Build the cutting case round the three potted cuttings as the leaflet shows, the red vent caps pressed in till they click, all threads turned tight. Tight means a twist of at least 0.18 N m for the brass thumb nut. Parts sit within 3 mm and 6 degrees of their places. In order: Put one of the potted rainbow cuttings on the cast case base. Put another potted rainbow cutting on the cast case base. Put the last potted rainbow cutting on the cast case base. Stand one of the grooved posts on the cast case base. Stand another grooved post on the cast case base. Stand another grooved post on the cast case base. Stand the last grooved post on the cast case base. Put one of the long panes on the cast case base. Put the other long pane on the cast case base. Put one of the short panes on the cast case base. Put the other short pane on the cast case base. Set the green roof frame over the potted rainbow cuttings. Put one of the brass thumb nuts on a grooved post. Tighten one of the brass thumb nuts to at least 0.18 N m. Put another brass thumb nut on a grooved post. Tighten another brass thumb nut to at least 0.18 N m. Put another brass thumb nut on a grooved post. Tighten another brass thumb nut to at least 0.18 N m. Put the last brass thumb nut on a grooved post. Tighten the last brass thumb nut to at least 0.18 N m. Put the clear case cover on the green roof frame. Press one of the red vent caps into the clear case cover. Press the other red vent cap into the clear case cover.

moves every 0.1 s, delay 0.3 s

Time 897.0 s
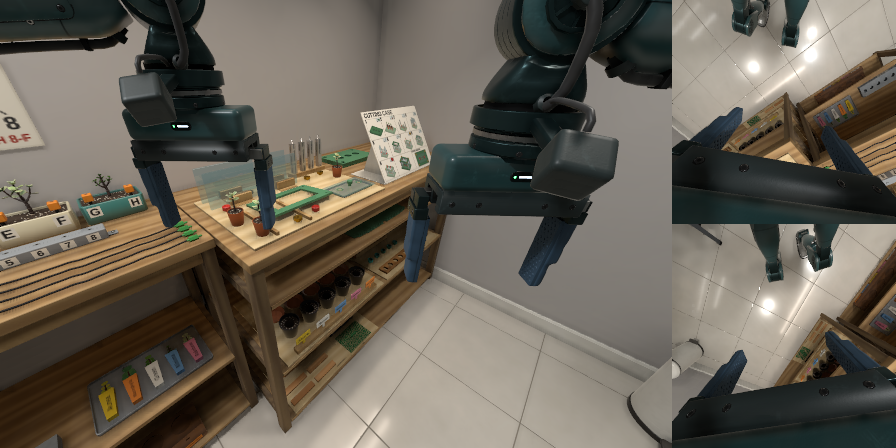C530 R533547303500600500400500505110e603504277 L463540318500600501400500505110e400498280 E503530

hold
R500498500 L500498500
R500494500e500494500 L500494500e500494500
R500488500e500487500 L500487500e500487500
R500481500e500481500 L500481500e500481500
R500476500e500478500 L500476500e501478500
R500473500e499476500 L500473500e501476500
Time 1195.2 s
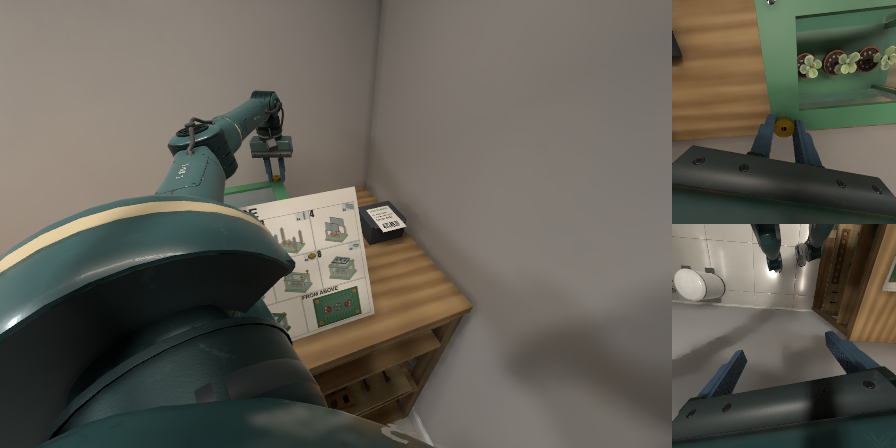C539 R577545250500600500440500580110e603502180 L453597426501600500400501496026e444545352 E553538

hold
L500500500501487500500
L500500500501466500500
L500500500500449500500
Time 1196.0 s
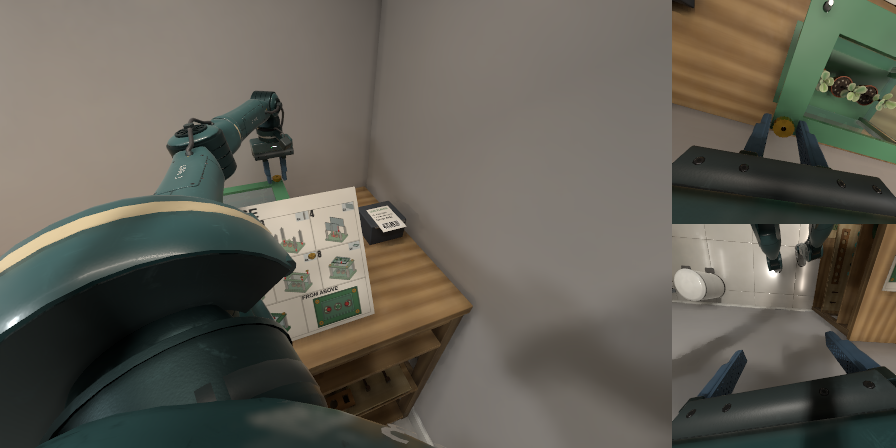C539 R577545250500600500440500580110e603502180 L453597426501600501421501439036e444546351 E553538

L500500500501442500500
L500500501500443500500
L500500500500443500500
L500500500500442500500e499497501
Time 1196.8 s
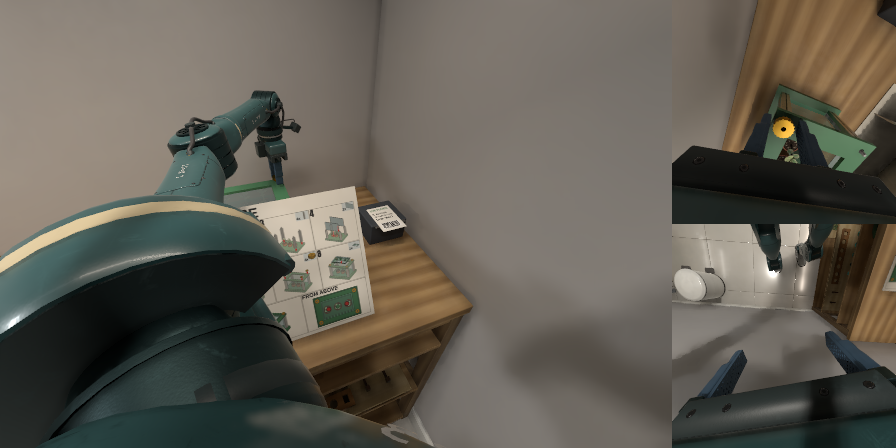C539 R578544250500600500440500580110e603502180 L453597426501600500567500425036e444545352 E553538

L500500500501443500500
L500500500501442500500
L500500500500442500500
L500500500500443500500
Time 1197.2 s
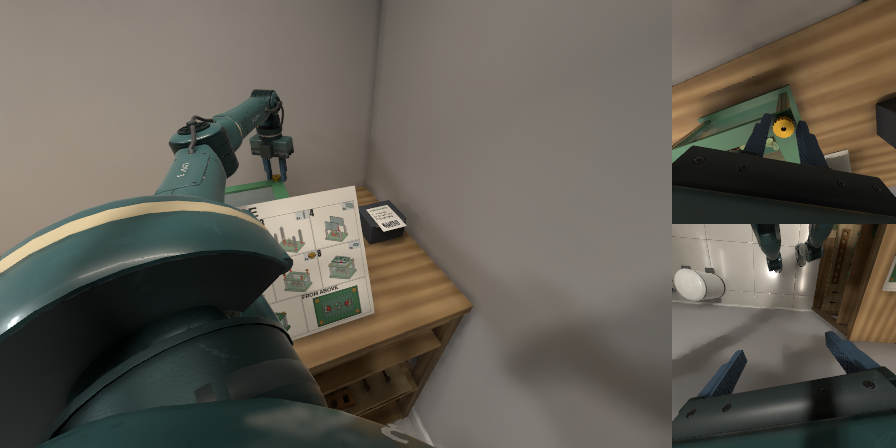C539 R577544250500600500440500580110e603502180 L453596426501600501600499497036e444545352 E553538

L500500500500443500500
L499500500500443500500
L500500499500442500500
L500500499500442500500
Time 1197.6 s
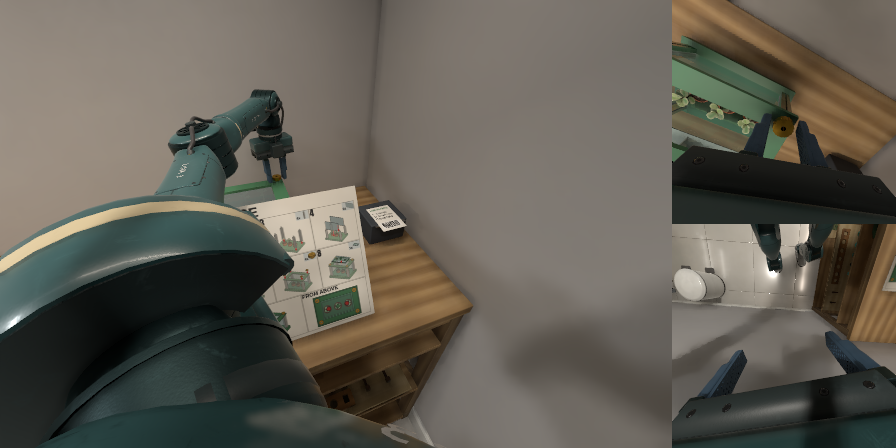C539 R577544250500600500440500580110e603502180 L453596426501600501562499578036e444545352 E553538

L500500500500443500500
L500500500501443500500
L501500500501442500500
L500500500500442499500
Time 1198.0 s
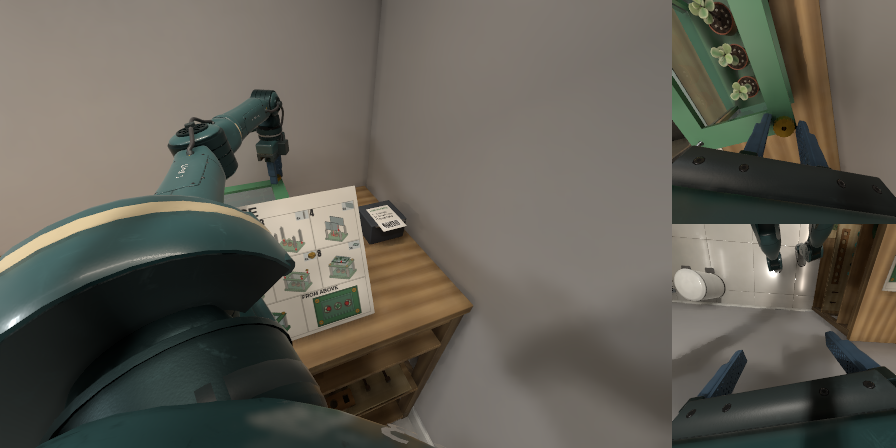C539 R577544250500600500440500580110e603502180 L453596426501600500495500600036e444545352 E553538

L500500500500443499500
L500500500500455500500
L500500500500477500500
L500500500500493500500
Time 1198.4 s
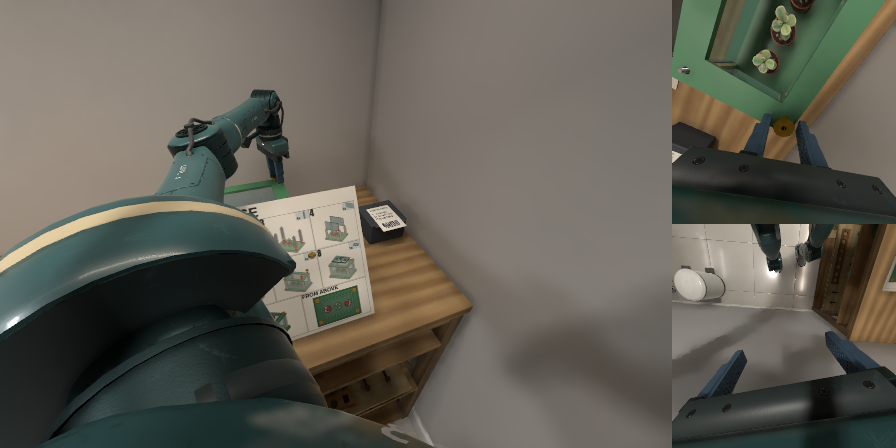C539 R577544250500600500440500580110e603502180 L453596426501600501424500565036e444546352 E553538

hold
L500500500500500500464
hold
hold
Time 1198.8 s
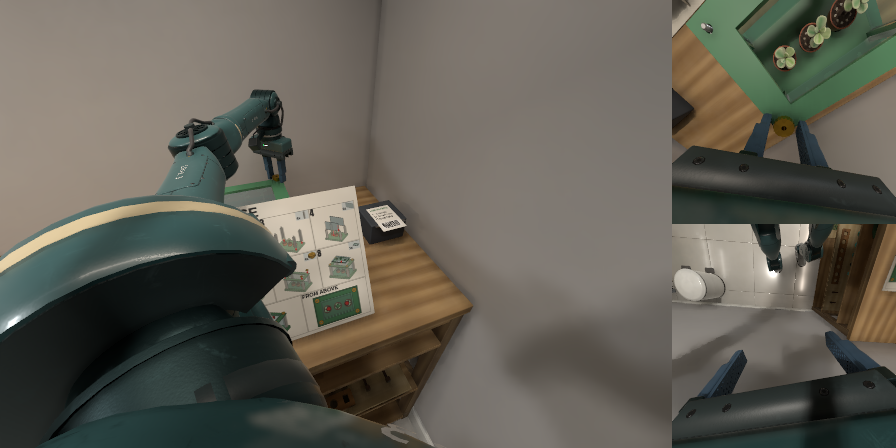C539 R577544250500600500440500580110e603502180 L453596426501600501412500547036e444546352 E553538

hold
hold
hold
L500500500500513500500
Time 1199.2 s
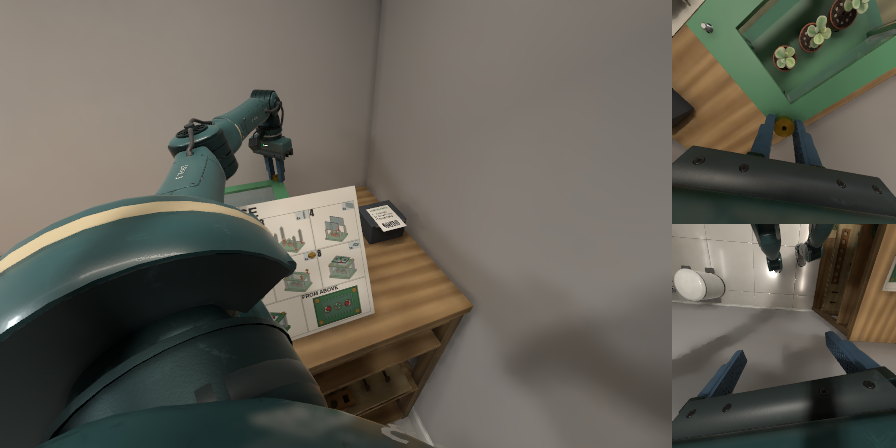C539 R577544250500600500440500580110e603502180 L453596426501600501412501547026e444546352 E553538

L500500500500534500500
L500500500500551500500
L500500500500557500500
L500500500500557500500e499496501
L500500500500557500500
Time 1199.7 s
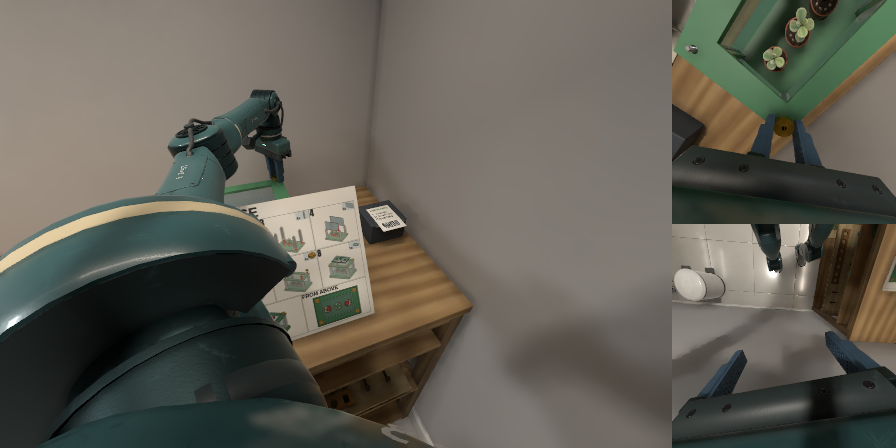C539 R577544250500600500440500580110e603502180 L453596426501600501438500579026e444546352 E553538

L499500500500558501500
L500500500500558501500
L500500500500557501500
L500500501500557500500
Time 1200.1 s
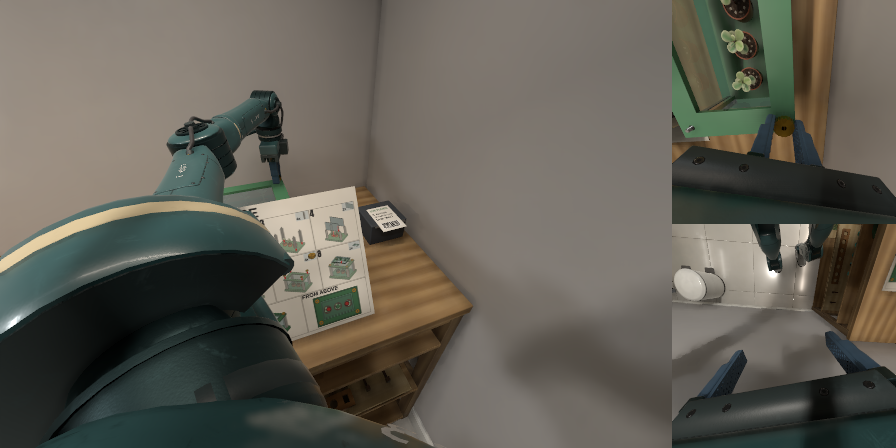C539 R577545250500600500440500580110e603502180 L453597426501600501515499599026e443545351 E553538

L500500501500558500500
L500500500500558501500
L500500500500558501500
L500500500500557501500
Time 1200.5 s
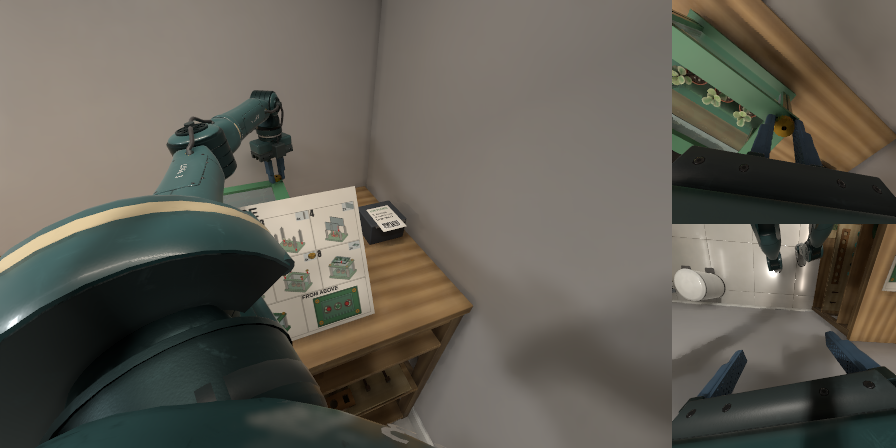C539 R577545250500600500440500580110e603502180 L453597426501600501583498556026e444545352 E553538

L500500501500557501500
L500500501500558501500
L500500500500558501500
L500500500500557501500
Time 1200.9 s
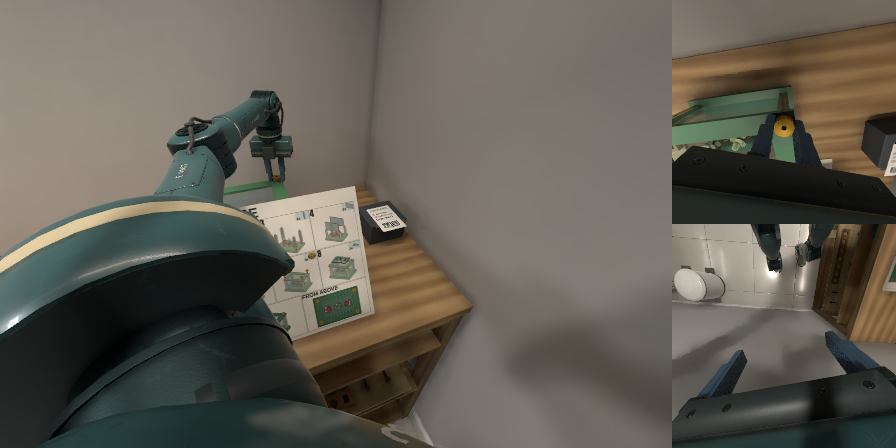C539 R577545250500600500440500580110e603502180 L453597426501600500598499478026e444545352 E553538

L500500500500557501500
L500500500500558500500
L500501500500558500500
L500501500500557500500
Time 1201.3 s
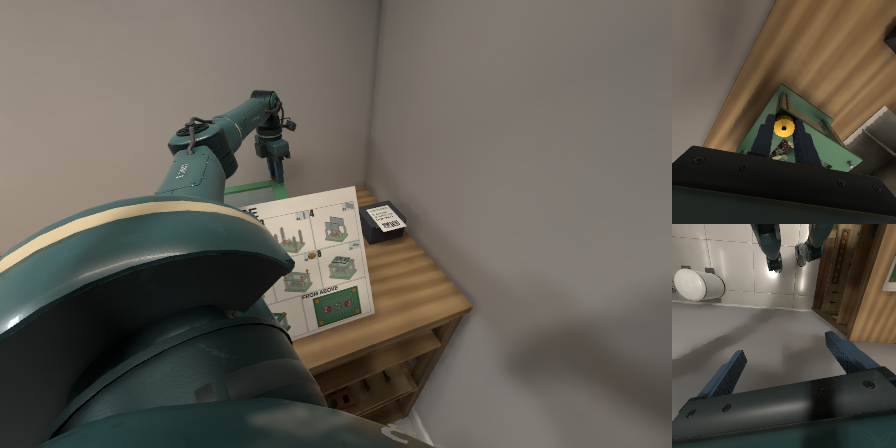C539 R577545250500600500440500580110e603502180 L453597426501600500551500414026e444545352 E553538

L500501500500557500500
L500501501500558500500
L500501500500558500500
L500501500500557500500
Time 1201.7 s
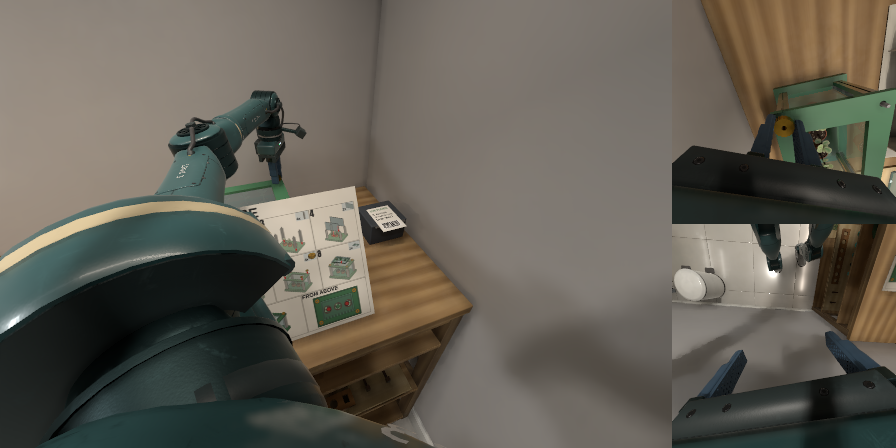C539 R577545250500600500440500580110e603502180 L453597426501600500471500404026e444545352 E553538

L500501500500557500500
L500501500500558500500
L500501500500546500500
L500501501500523500500
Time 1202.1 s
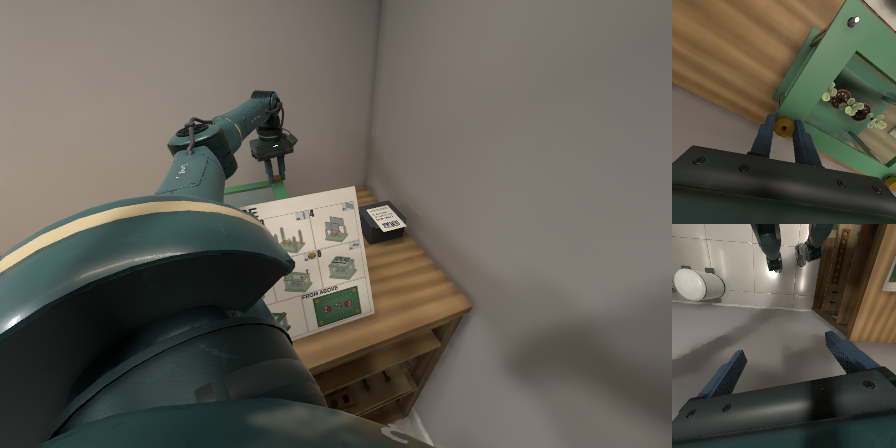C539 R577545250500600500440500580110e603502180 L453597426501600500410501456026e444545352 E553538

hold
hold
hold
L500501500500500500510
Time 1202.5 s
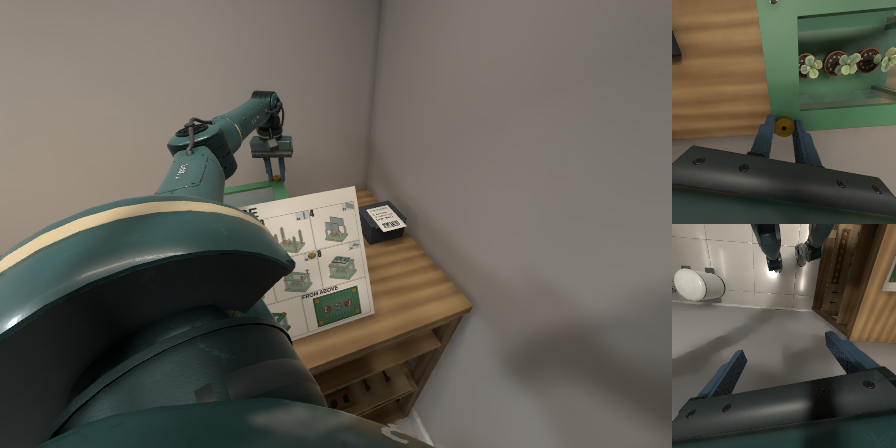C539 R577545250500600500440500580110e603502180 L453597426501600500400501495026e444545352 E553538

hold
hold
hold
L500499500500488500500
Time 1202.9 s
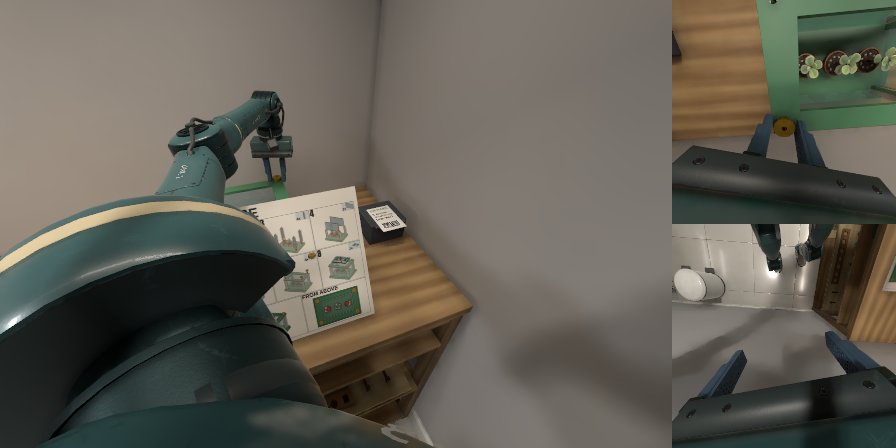C539 R577545250500600500440500580110e603502180 L453597426501600500400501496036e444545352 E553538

L500499500500466499500
L500500500501450499500
L500500500501444500500
L500500501500443500500
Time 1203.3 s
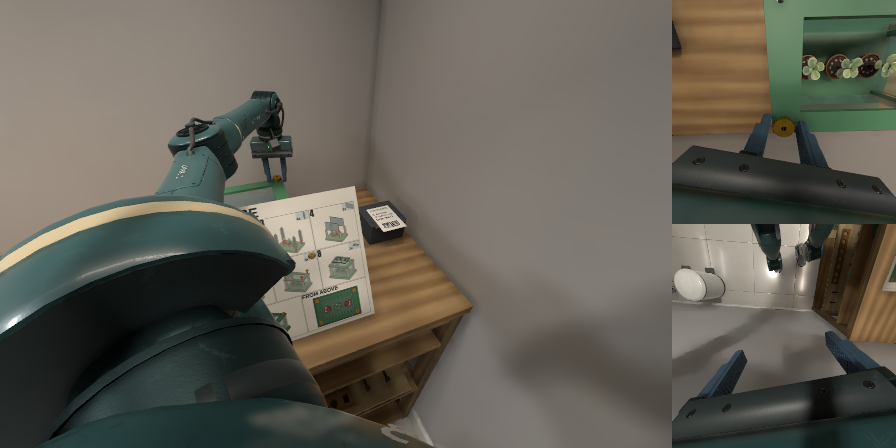C539 R577545250500600500440500580110e603502180 L453597426501600500403501475036e444545352 E553538

L500500501500442500500
L500500500500442500500e499496501
L500500500500443500500
L500500500501443499500
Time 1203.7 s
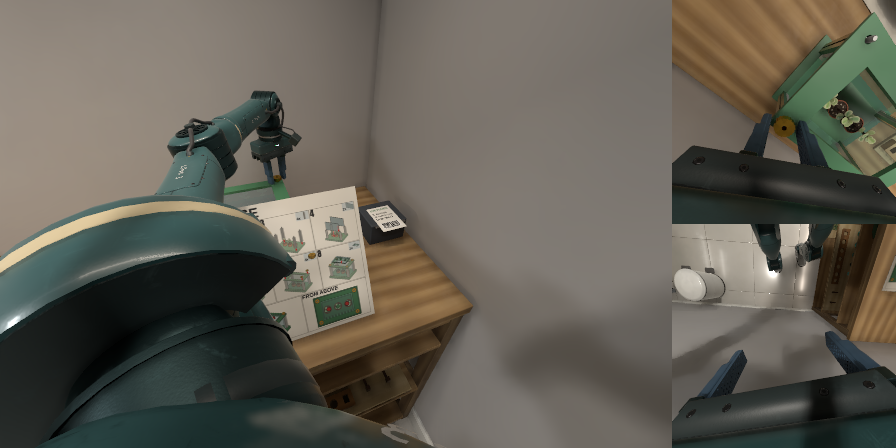C539 R577545250500600500440500580110e603502180 L453597426501600501452501412036e444546352 E553538

L501500500501443500500
L500500500500443500500
L500500500500442499500
L500500500500442500500
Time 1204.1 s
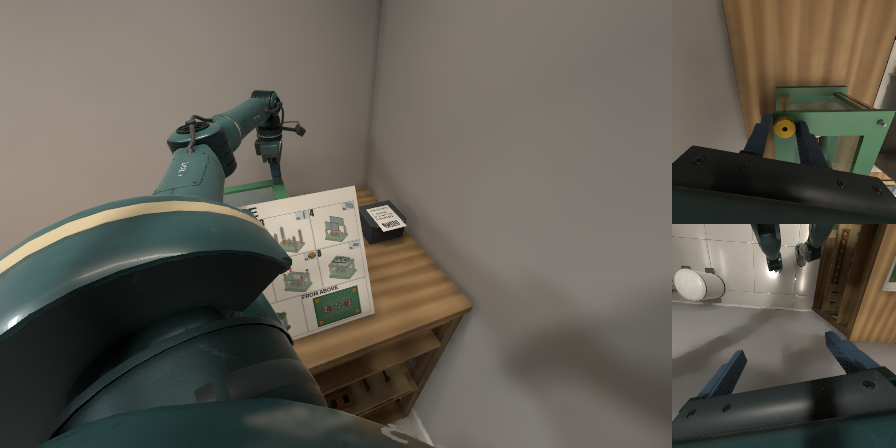C539 R577544250500600500440500580110e603502180 L453597426501600501531501405036e443545351 E553538

L499500500500443500500
L500500500500443500500
L499500500500443500500
L500500500500443500500
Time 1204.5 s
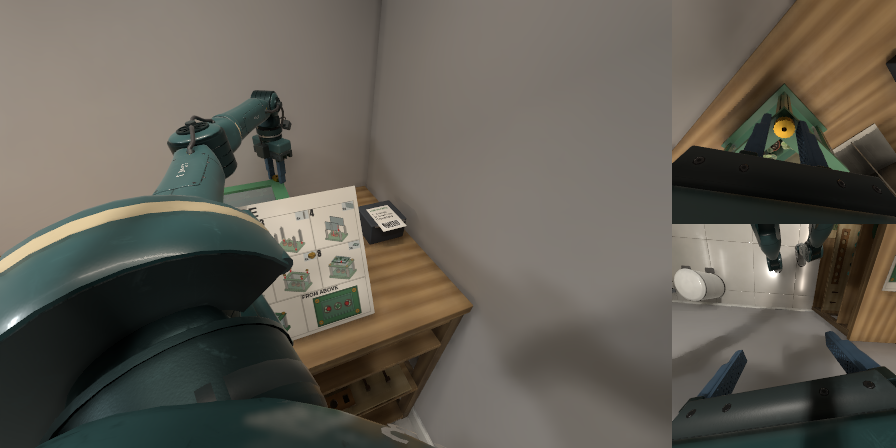C539 R577544250500600500440500580110e603502180 L453597426501600500591499458036e444545352 E553538

L500500500501443500500
L500500500501442500500
L500500500500442500500
L500500500500443500500
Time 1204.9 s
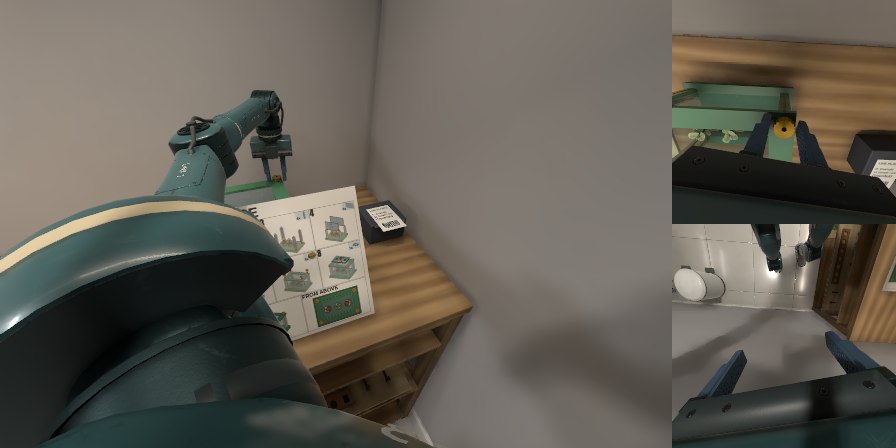C539 R577544250500600500440500580110e603502180 L453597426501600501593499537036e444545352 E553538

L500500500500443500500
L500500500500443500500
L500500499500442499500
L500501500500443500500
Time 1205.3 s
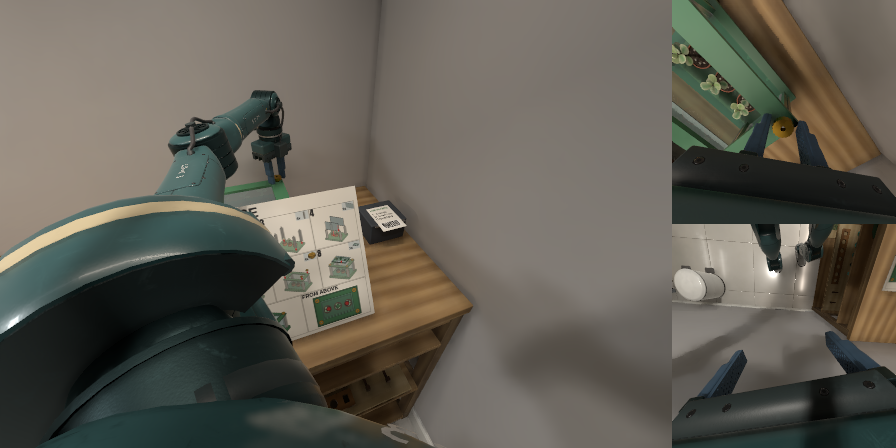C539 R577544250500600500440500580110e603502180 L453597426501600501536499593036e444545352 E553538

L500500500500443500500
L501500500500443500500
L500500499501442500500
L500500500501455500500
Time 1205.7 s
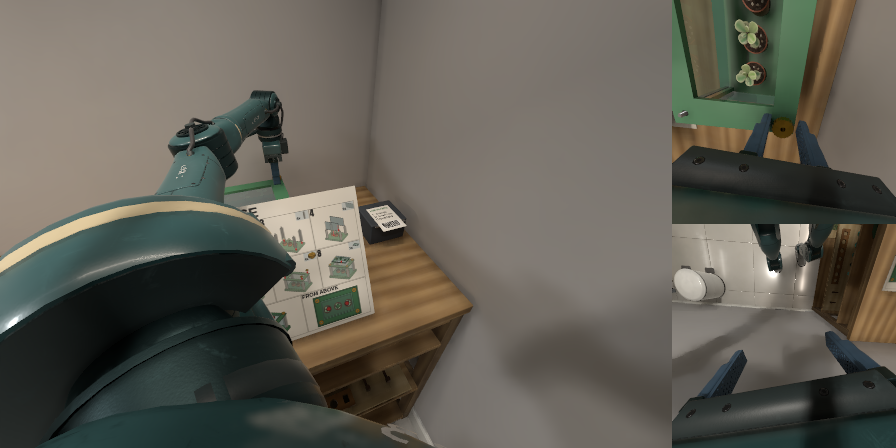C539 R577544250500600500440500580110e603502180 L453597426501600500457500590036e444546352 E553538

L500500500500477500500
hold
L500500500500499500500
L500500500500500500464
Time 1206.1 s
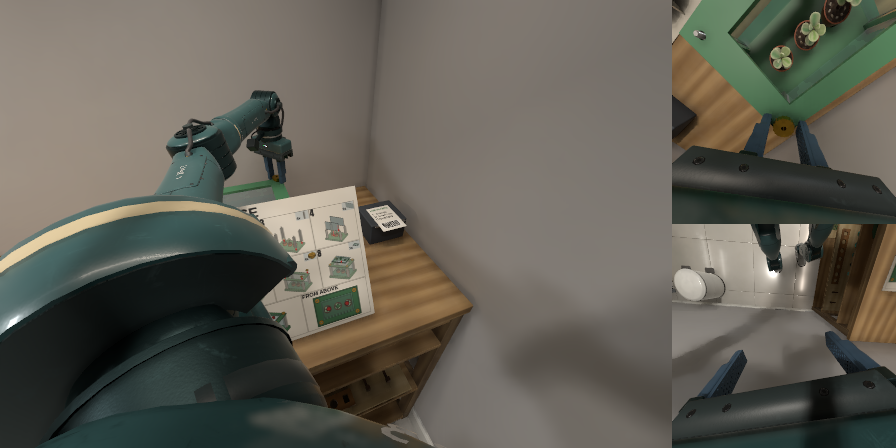C539 R577544250500600500440500580110e603502180 L453597426501600501413500549036e444546352 E553538

hold
L500500500
hold
L500500500500512500500
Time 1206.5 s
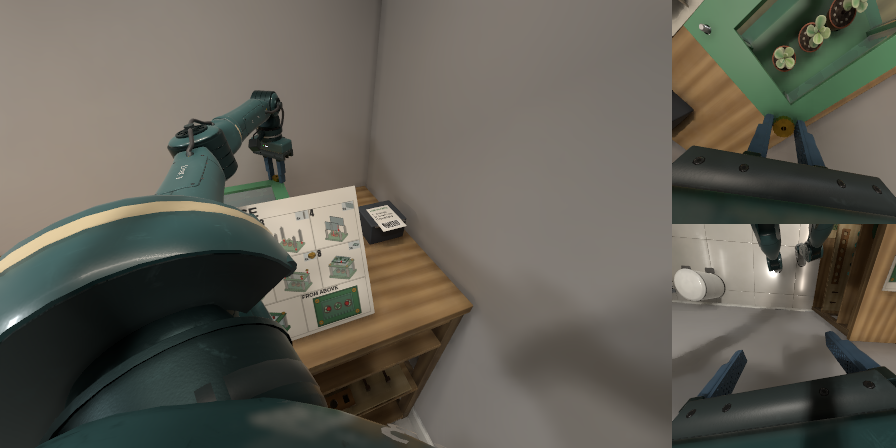C539 R577544250500600500440500580110e603502180 L453597426501600501412500548026e444546352 E553538

L500500500500533500500
L500500500500549500500
L500500500500554500500
L500500500500555500500
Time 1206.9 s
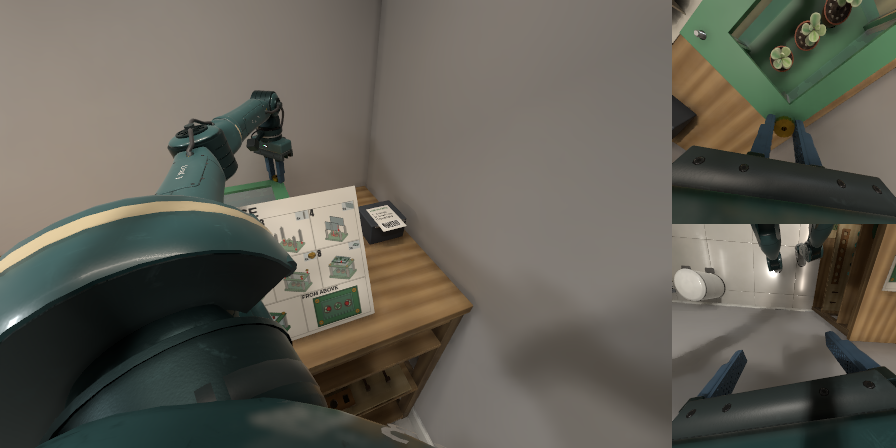C539 R577544250500600500440500580110e603502180 L453597426501600501424500565026e444546351 E553538

L500500500500555500500
L500500501499555500500
L500500501499555500500
L500500500500555500500e499496501
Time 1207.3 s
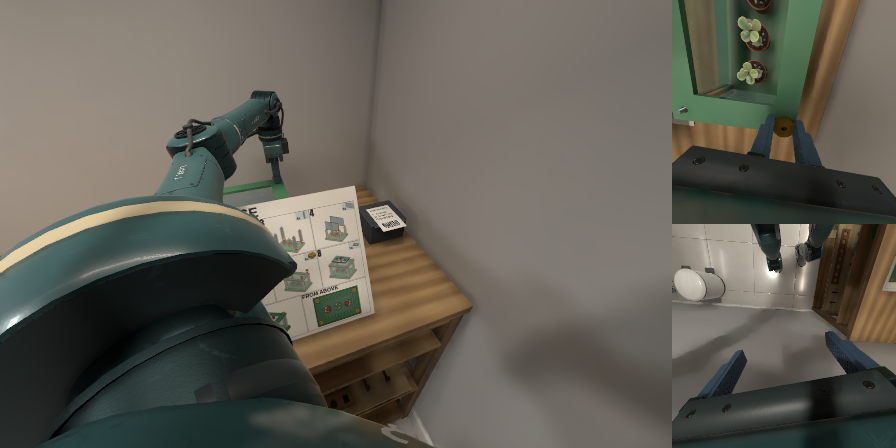C539 R577544250500600500440500580110e603502180 L453597426501600501492499600026e443546351 E553538

L500500500500556500500
L500500500500555501500
L500500500500555501500
L500500500500555501500
